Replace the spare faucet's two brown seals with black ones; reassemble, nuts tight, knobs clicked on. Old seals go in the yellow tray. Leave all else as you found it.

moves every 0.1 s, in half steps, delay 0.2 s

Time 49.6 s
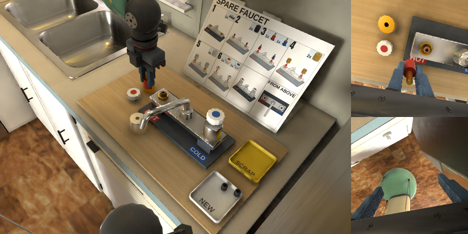C549 R487652274500600500552500415110e424642174 L477636394500600500570500429022e379533459

L422580501
L451574499
L475562498e502530494
L493544497
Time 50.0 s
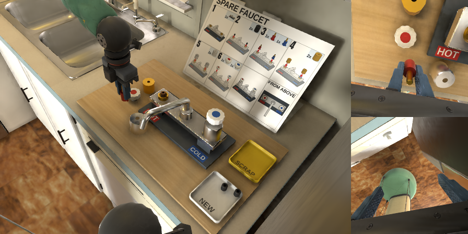C549 R486652274500600500552500415110e424642174 L462650395500600500570500429022e370539461

L497530497
L497514497
L499504497501500498518
hold
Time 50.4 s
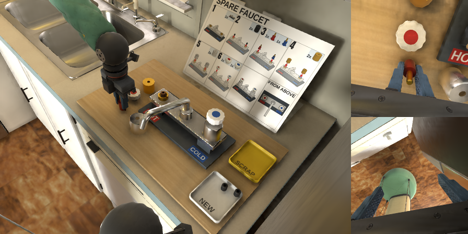C549 R487652274500600500552500415110e424642174 L460660395500600500570500429022e370545460

L498498499500500500500
hold
hold
hold
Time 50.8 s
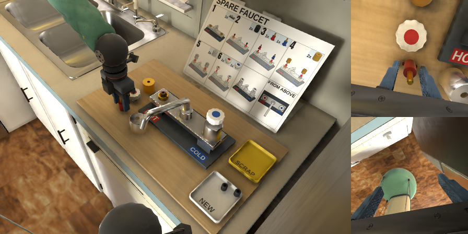C549 R486652274500600500552500415110e424642174 L460660395500600500570500429040e370545460

hold
L499490497
L499480497
L499460497
L499438497
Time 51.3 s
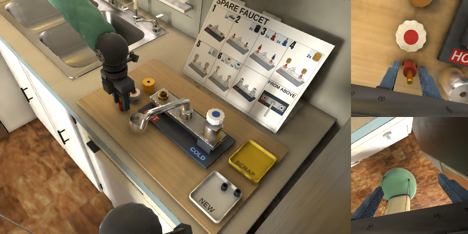C549 R486652274500600500552500415110e424642174 L460659395500600500570500429040e370545460

L504422495
L513416490e509458504
L534414479
L557414467
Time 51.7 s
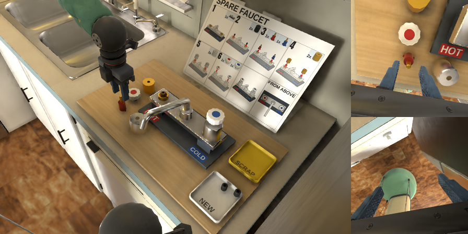C549 R486652274500600500552500415110e424642174 L461646394500600500570500429040e368539462

L572414460
L578414456500500500526
L579416454e578466473
L580420453e582466469
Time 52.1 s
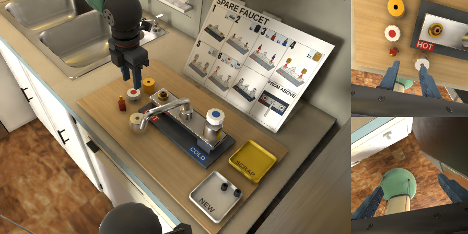C549 R487652274500600500552500415110e424642174 L474627388500600500570500429040e377531460

L581438455e584474463
L578458456e584488459
L578478456
L578492456
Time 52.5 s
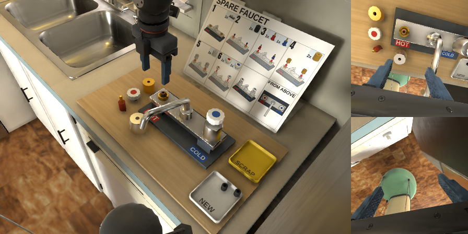C549 R487652274500600500552500415110e424642174 L494612377500600500570500429066e398522451

L580498457
L577502458
L578518456
L575534459
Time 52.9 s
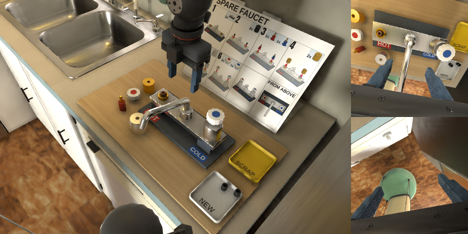C549 R487652274500600500552500415110e424642174 L512612367500600500570500429066e415525441

L566544464
L555546471
L534532481
L514518493
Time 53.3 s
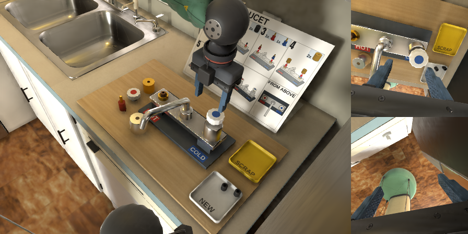C549 R487652274500600500552500415110e424642174 L528621359500600500570500429066e428531429

L503504499
hold
hold
hold
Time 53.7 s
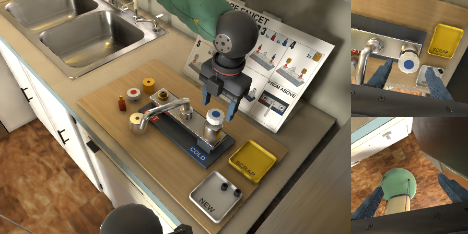C549 R487652274500600500552500415110e424642174 L530623358500600500570500429066e430533427

hold
hold
hold
L497498503
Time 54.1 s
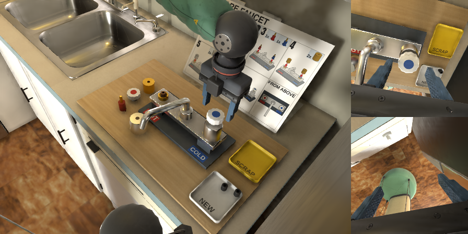C549 R487652274500600500552500415110e424642174 L530623357500600500570500429066e430533427

hold
hold
hold
L496510500
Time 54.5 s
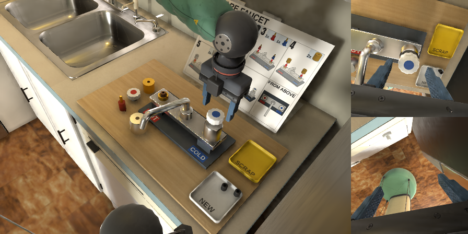C549 R487652274500600500552500415110e424642174 L530624358500600500570500429066e430533427

L494524500
L494534500
L496536500
L496526500e512516486
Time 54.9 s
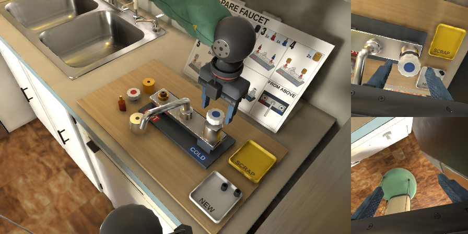C549 R487652274500600500552500415110e424642174 L530627358500600500570500429066e430535427

L496514500
hold
hold
L497496501500500500468
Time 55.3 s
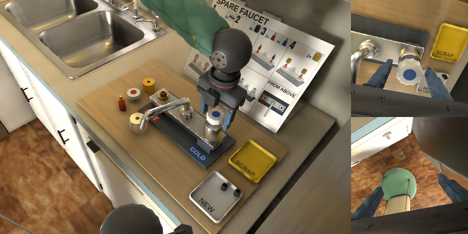C549 R487652274500600500552500415110e424642174 L530633358500600500570500429066e430537426

hold
hold
hold
hold
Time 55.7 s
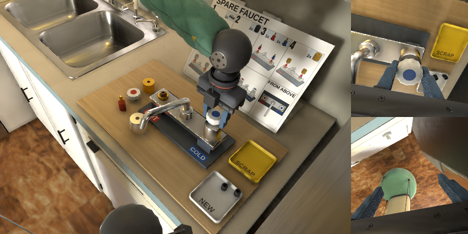C549 R487652274500600500552500415110e424642174 L530633358500600500570500429045e430538426

hold
L497488501
L497476501
L498454499
L496448500
L500468511
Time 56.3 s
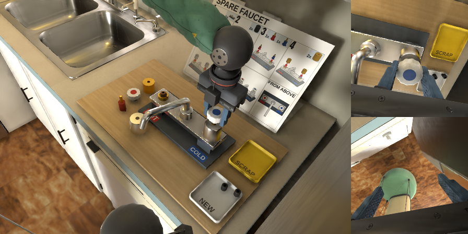C549 R487652274500600500552500415110e424642174 L530630358500600500570500429044e430537426

L507498526
L518532551
L526560573
L530580586
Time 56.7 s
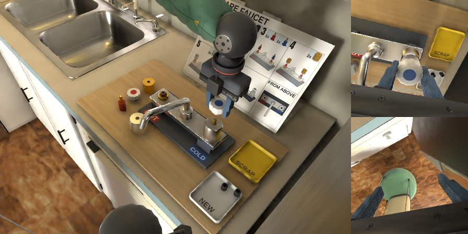C549 R486652274500600500552500415110e424642174 L531626362500600500570500429044e429534427

L532586591
L526584580
L522576563
L514568540
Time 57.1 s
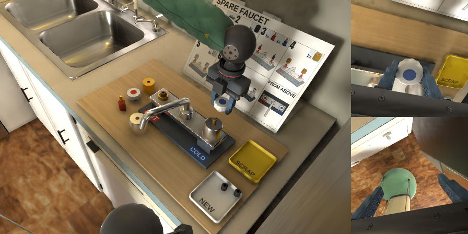C549 R487652274500600500552500415110e424642174 L539644380499600499570500429044e429544426

L506558517
L500542506
L497526503
L497512501
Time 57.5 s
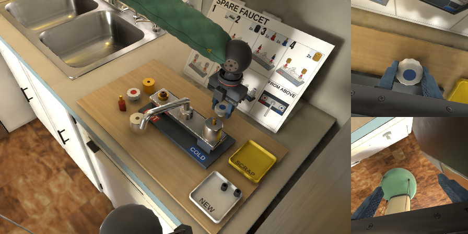C549 R487652274500600500552500415110e423642174 L542659387500600500570500429044e430553422

L496506498500500500522
hold
hold
hold
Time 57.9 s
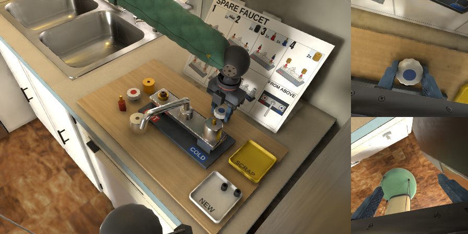C549 R487652274500600500552500415110e424642174 L542662388500600500570500429048e430556421

hold
L497496501
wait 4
L497490501
L496480498
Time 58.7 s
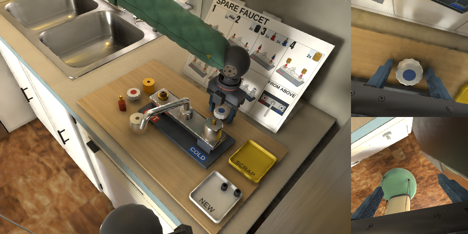C549 R487652274500600500552500415110e424642174 L542662388500600500570500429066e430556421

L495460496
L492438488
L485420468
L474414446500500500504e505454509
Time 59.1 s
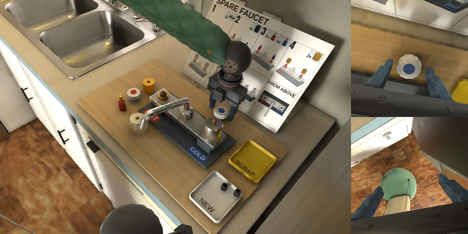C549 R487652274500600500552500415110e423642174 L542657387500600500570500429066e430553422

L468414429
L465416417
L463430416
L466448424
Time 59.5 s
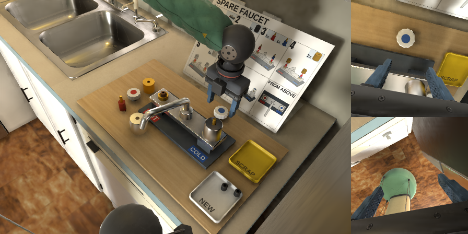C549 R487652274500600500552500415110e423642174 L536639374500600500570500429070e429542427

L474482442
L482508460
L489518480
L496514494
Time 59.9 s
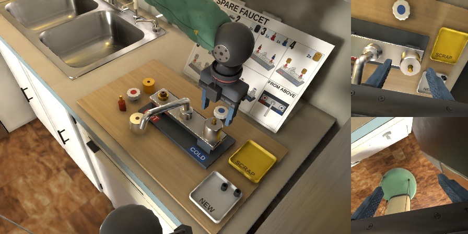C549 R487652274500600500552500415110e424642174 L530631359500600501570500429070e430536427

hold
L496500500
hold
hold
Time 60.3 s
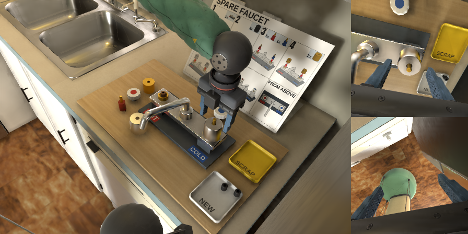C549 R487652274500600500552500415110e424642174 L530634358500600500570500429070e430539426

L496510500
L496524500
L497534501
L497536501
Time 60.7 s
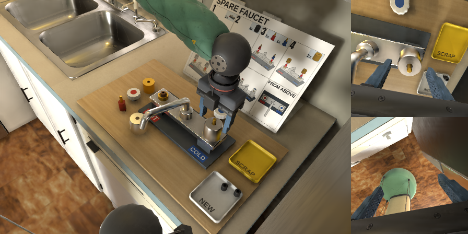C549 R487652274500600500552500415110e424642174 L530636358500600500570500429070e430539426

L496528500
L497514501
L497504501
hold
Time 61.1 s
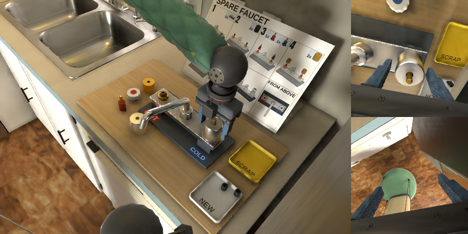C549 R487652274500600500552500415110e424642174 L530643358500600500570500429070e431543424

L496496500500500500470
hold
hold
hold
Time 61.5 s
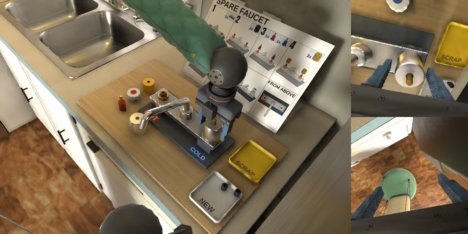C549 R487652274500600500552500415110e424642174 L530644358500600500570500429066e431544424

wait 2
L497488501
L497472501
L496444498
L496420498
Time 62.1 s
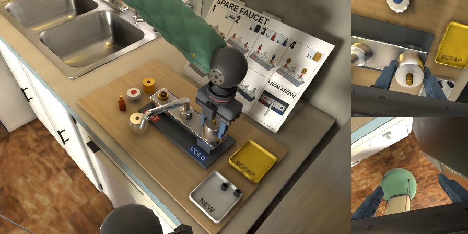C549 R487652274500600500552500415110e424642174 L530643358500600500570500429051e431544424

L497414501
L494430498
L483458489
L470482477e503490499
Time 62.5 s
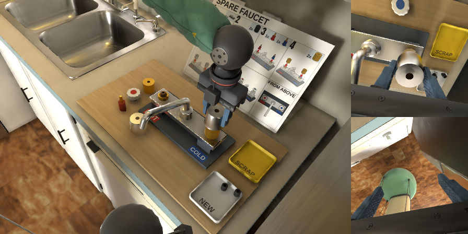C549 R487652274500600500552500415110e424642174 L530629358500600500570500429051e430536427

L448504457
L431518442
L425548439
L432576444
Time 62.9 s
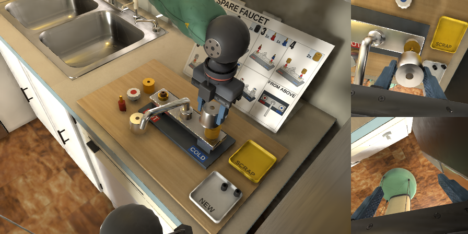C549 R487652274500600500552500415110e424643174 L524624352500600500570500429051e429532428

L456590465
L478592485
L491584496
L496574500
